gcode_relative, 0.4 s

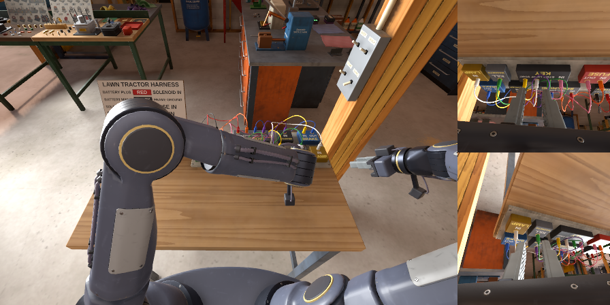R 457 -424 176, 57 32 -76, -49 87 1, 22. L 451 -170 177, 64 -9 -77, 14 99 0, 22. Base. Head 0 49. Camera 49 -2 693, 66 0 -75, 0 -100 0

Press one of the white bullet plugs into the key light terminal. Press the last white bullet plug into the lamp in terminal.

T1 G91 G1 X-0.9 Y-0.4 Z0.5
T2 G91 G1 X-0.7 Y-0.3 Z0.6
